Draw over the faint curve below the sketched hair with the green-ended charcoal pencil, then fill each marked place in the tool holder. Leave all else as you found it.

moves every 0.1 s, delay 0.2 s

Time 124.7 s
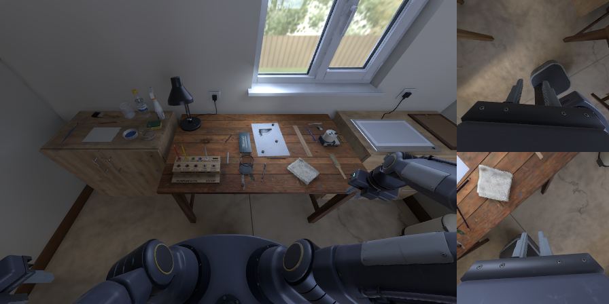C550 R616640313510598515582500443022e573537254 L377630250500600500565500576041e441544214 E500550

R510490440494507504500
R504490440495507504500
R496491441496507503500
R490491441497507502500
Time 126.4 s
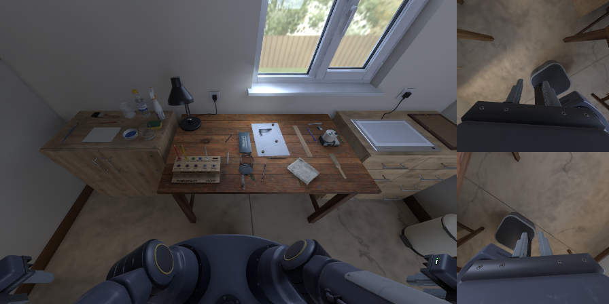C550 R613630249500600500564500424022e546536232 L377630250500600500565500576041e442544214 E500550

hold
B501498500
B504494500
B509488500
R501500502 B514481500
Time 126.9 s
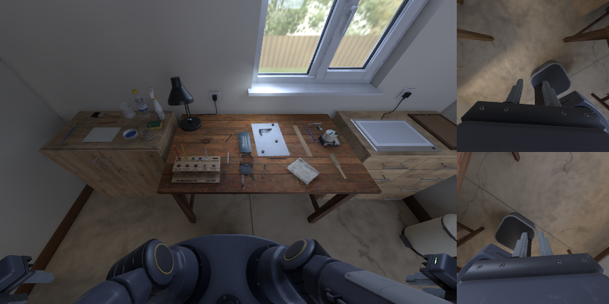C550 R614630249500600500564500424022e546536232 L378630250500600500565500576041e442544215 E500550

B519474500
B523468500
B527464501
B530459501
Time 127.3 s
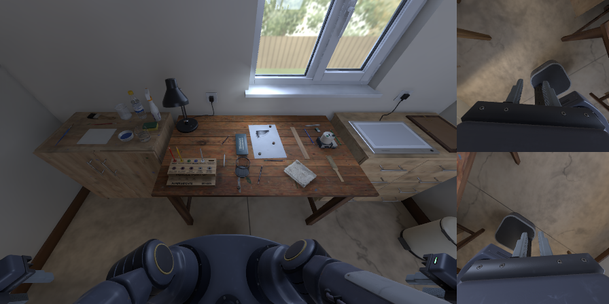C549 R614630250500600500564500424022e546536232 L378630250500600500565500576041e442544215 E500550

B534454500
B536451500
B538448501
B541444501
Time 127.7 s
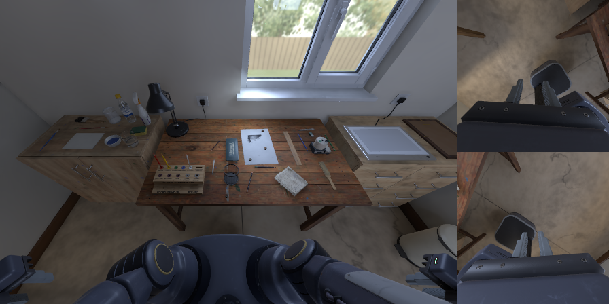C549 R614630249500600500564500423022e546536232 L378630250500600500565500576041e442544215 E500550

B542443500
B543442500
B542443500
B541443501
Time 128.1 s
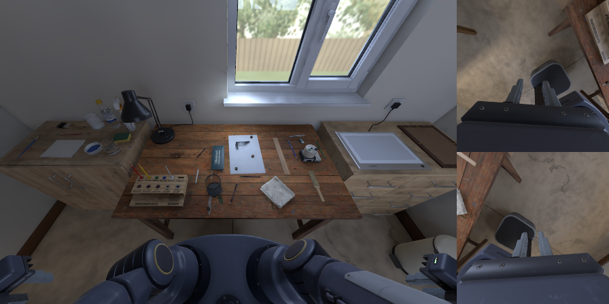C549 R613630249500600500564500423022e546536232 L378630250500600500565500576041e442544215 E500550

B540445501
B538449501
B537450500
B534453500
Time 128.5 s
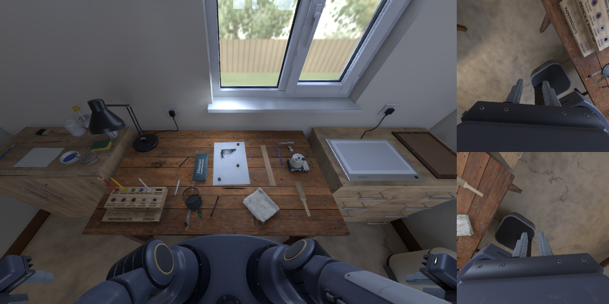C550 R613630249500600500564500424022e545536232 L377629250500600500565500576041e441544214 E500550

B530459500
B527464500
B523468500
B518475501
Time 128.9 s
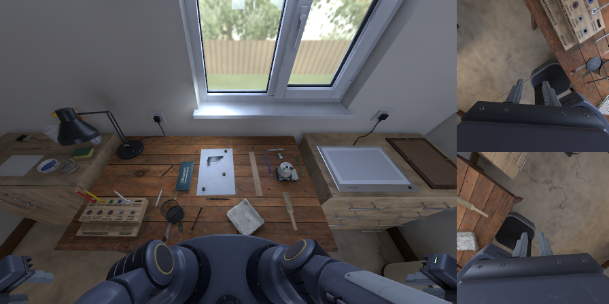C550 R613630249500600500564500424022e545536232 L377629250500600500565500576041e441544214 E500550

B514480501
B509488500
B505494500
hold
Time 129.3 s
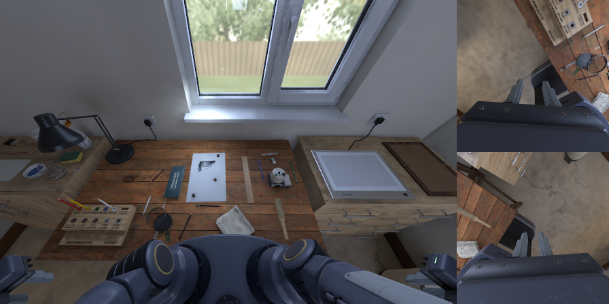C550 R613630249500600500564500424022e545536232 L377629250500600500565500576041e441544214 E500550

hold
hold
hold
L517501519499513499500
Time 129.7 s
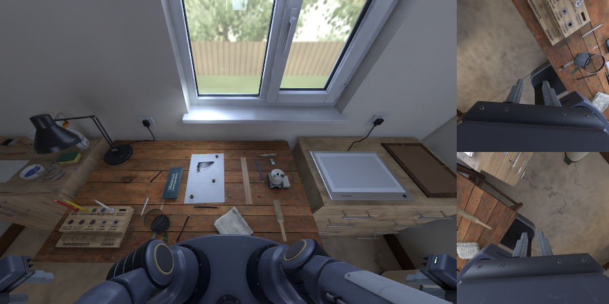C550 R613630249500600500564500424022e546536232 L378630250500600500565500576041e442544214 E500550

L534503538498526499500
L541504545498530499500
L540505544498530498500
L540505544498531498500
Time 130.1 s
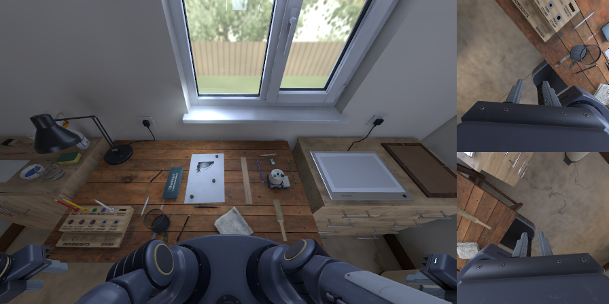C550 R613630249500600500564500424022e546536232 L385630258501600499578500562041e442545213 E500550

L540505545498531499500
L540504544498531499500
L541504545497531499500
L541504546498531499500
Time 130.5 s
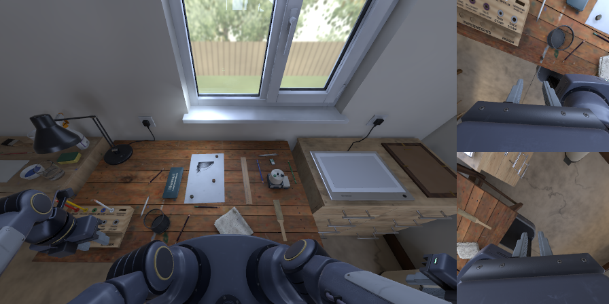C550 R613630249500600500564500424022e546536232 L402632276500600495598501522041e433545214 E500550

L539505545498530499500
L540504545498531500500
L540504545498531500500
L539504545498531500500
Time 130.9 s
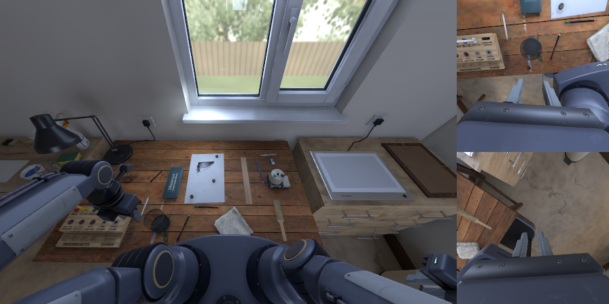C550 R613630249500600500564500424022e546536232 L419634295497599490597500476041e420541231 E500550

L539504546499531501500
L540505546499531501500
L540505546499531501497
L539504544499530501500
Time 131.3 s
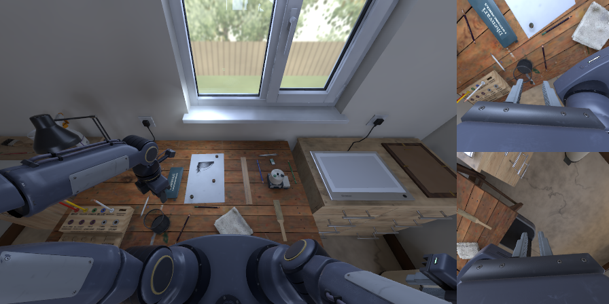C550 R613630249500600500564500424022e546536232 L436636314491599489577500436041e416538257 E500550

L539504545499530502500
L539505545500530502500
L540507542500530502500
L542511535500530502500
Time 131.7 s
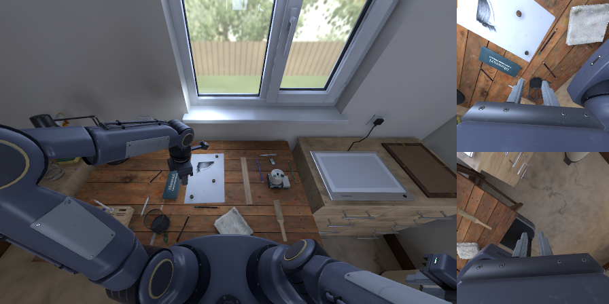C550 R613630249500600500564500424022e546536232 L453638333484598493540499408038e422540283 E500550

L546516530500531503500
L547520525501530503500
L549523522502530502500
L549524521502529502500
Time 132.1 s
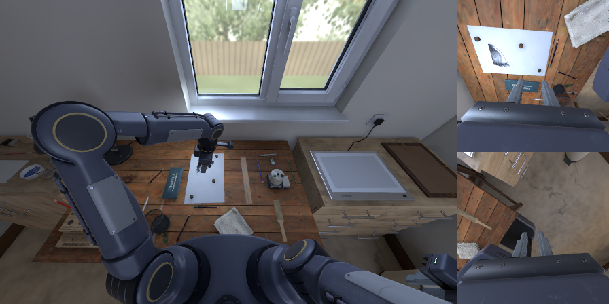C550 R613630249500600500564500424022e546536231 L469642347479598499501499400038e434548303 E500550

L551524521502530503500
L551523521502530502500
L550523520503529502500
L551524521503530502500
